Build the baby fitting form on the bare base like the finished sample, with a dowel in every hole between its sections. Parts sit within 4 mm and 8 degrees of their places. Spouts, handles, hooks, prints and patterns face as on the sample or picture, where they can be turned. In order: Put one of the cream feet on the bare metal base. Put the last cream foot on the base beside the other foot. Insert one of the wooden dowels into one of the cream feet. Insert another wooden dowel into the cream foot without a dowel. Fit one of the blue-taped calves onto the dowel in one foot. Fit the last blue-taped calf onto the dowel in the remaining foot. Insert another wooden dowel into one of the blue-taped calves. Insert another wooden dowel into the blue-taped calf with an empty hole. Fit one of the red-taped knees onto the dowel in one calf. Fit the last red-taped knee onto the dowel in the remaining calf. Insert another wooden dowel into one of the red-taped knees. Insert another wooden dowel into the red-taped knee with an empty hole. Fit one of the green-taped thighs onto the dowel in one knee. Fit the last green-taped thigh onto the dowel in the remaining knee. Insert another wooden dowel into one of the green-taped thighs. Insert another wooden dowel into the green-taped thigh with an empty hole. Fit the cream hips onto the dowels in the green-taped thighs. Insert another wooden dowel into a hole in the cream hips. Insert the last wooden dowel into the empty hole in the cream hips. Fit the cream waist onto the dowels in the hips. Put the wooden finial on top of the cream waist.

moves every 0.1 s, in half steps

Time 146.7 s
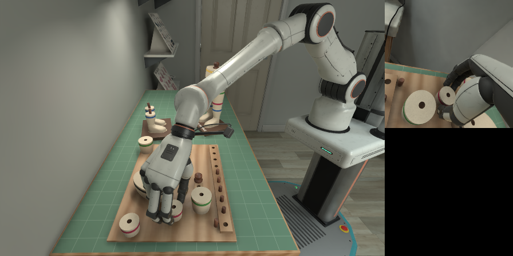C530 R487611346498600496451496413046t521533677i533601678m509600678r486557594l470556584e585502417

Rt500504500i500496500m500496500
R502494500t500504500i500496500m500495500
R502482502t500501500i500501500m500499500
R499466506500502500500t500507499i500499500m500498499r500500498l500500499
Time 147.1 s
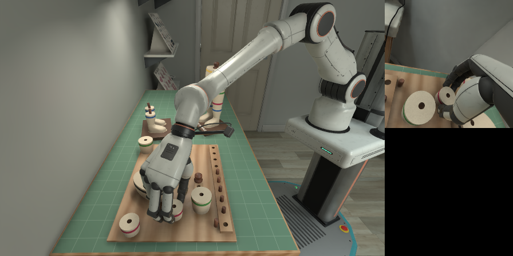C530 R487609346498600496452496413042t521534677i533598678m509597678r486557594l470556584e585501417

R494444522t501514497i499496499m500495498r500500496l501500496
R490428539500504500500t501518495i499492498m500492497r500500496
R485424559500510500500t501516496r500500496l501501496
R481430573500514500500t501516496i499491498m500490497r500500496l501501496
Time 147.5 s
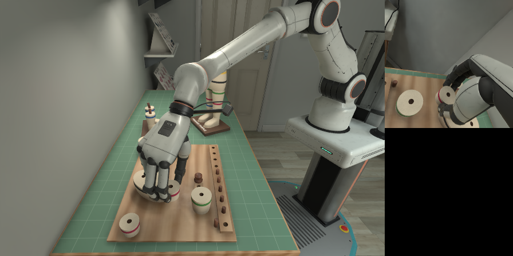C530 R485595353498600496448496415040t522537676i533598678m509597678r486557589l470556580e589495422

R477438582500518500500r500500496
R474444586500522500500r500501496l500501497
R476450590500528498500r500501496l500501497
R476454592502532498500
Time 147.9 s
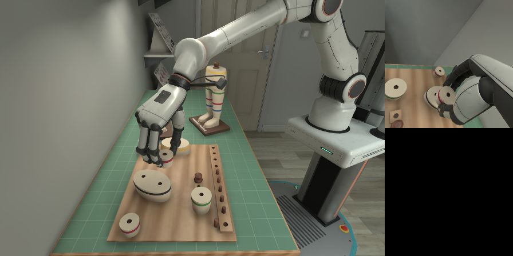C530 R479583372497600496434495425039t522537676i533598678m509597678r486557584l470557576e594488430

R474458592502532500500r499501496l500501497
R471462594502532500500
R473464596502534500500
R473468598502534500500r500502499l500501499
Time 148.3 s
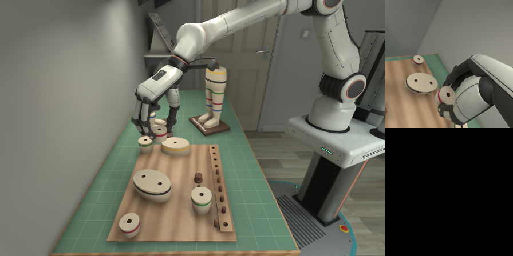C530 R473575392497600497417495444039t522537676i533598678m509597678r486558581l469559573e598484436

R471470598502534500500
R471474598502534500500
R471474600502534500500r499502499
R473480598502532500500
